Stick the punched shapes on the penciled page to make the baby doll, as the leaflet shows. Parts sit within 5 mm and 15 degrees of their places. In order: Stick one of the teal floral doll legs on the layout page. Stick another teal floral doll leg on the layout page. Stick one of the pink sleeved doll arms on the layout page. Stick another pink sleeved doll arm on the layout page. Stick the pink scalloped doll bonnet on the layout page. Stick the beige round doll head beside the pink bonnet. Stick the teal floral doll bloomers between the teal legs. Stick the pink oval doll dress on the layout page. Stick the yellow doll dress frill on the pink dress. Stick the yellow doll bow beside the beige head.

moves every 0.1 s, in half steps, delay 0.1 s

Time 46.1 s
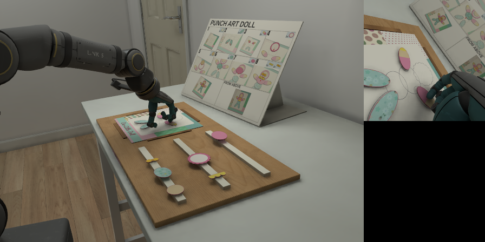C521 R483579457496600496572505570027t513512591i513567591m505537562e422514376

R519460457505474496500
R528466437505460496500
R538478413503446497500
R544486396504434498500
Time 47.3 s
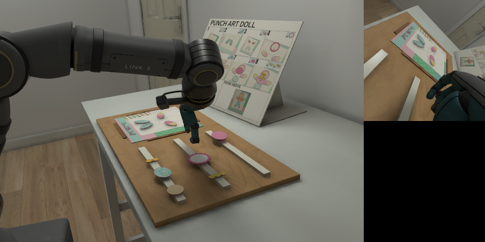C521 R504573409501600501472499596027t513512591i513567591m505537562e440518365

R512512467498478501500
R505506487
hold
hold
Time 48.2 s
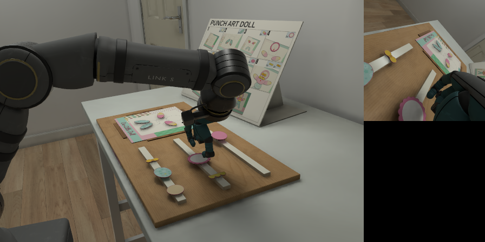C521 R506578403500600500460500592035t513507594i513573595m505537562e443521366

R500518500t500498501
R500512500
R500508500
Rt499500501
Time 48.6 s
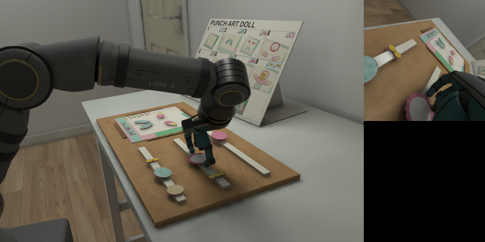C521 R506580403500600500460500592037t513505594i513574595m505537562e444521366

R500508500
Ri500500501
hold
Ri500500501
hold
Rt500502498i500497497
Rt500505496i500495496
hold
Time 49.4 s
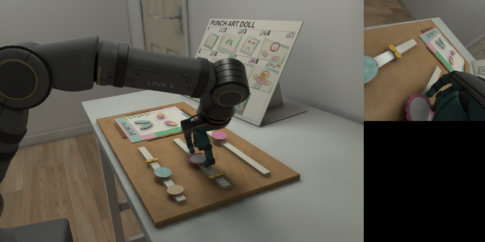C521 R506580403500600500460500592034t513507593i513571593m505537562e443521366

Rt500506498i500495499
Rt501505499i500501500
Rt500501500i500499500
Rt500501500i500497499
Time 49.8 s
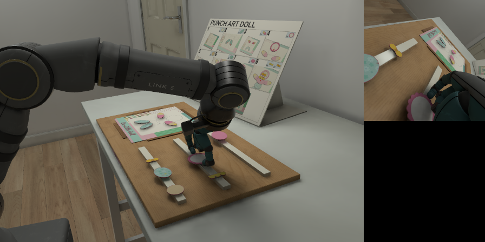C521 R506581403500600500460500592029t513511591i513568591m505537562e444521366

Rt500502500i501495499m500500497
hold
Rt501504499i501495499
Rt500505499m500500497
R499500498
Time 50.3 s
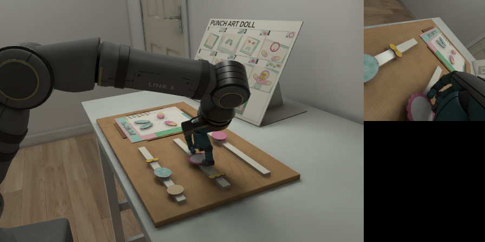C521 R506581404500600500460500592027t513512591i513567591m505537559e444521366

R500498500i500495500m500500497
R500496500500506500500
R500494500500512500500
R500494500500516500500
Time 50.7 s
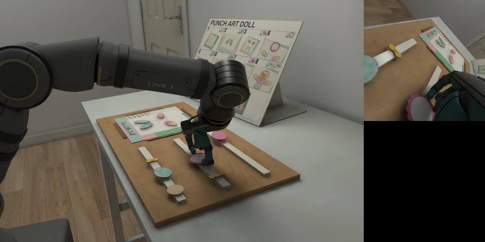C521 R506580404500600500464500593027t513513591i513567592m505537556e443520366

R501494497500514500500
R501492497500510500500
R500486500
R497476510
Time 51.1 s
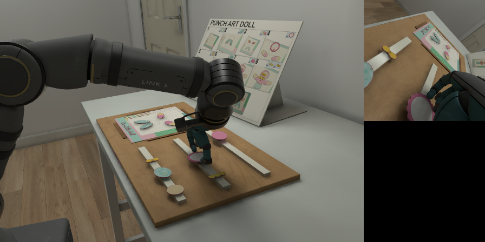C521 R506579403500600500470500595027t513513591i513567592m505537556e441519365

R496466521
R492466544
R486470566
R482480592
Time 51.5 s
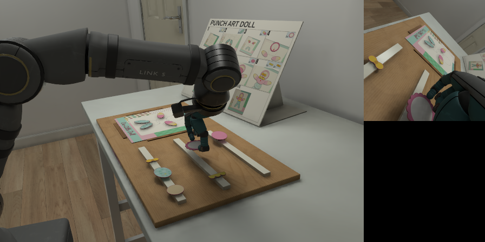C521 R504573413500600499470501595027t513513591i513567592m505537556e440519367

R476486609
R473494619
R472498622
R474500621
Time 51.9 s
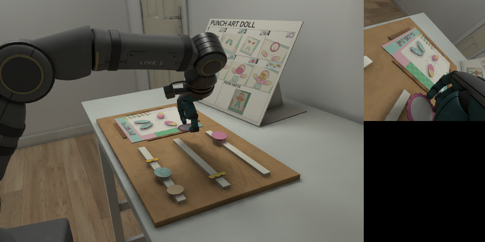C521 R499571432500600499469501595027t513513591i513567592m505537556e441521373

R475500623
R474502621
R474504621
R474510616
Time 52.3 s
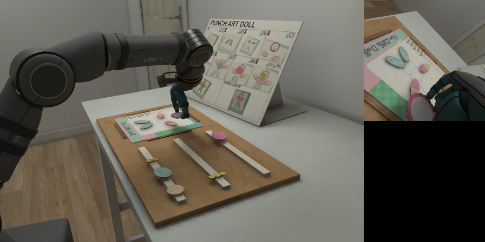C521 R495572454500600499469501595027t513513591i513567592m505537556e444527383

R478516609
R482524587
R488526561
R493518531
